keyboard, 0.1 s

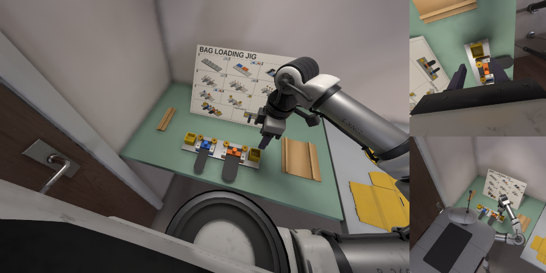R 194 407 293, 0 100 -1, -29 -1 -96, 54. Base. Camera 1370, 0 81 59, 100 0 0

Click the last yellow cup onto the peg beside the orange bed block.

esc
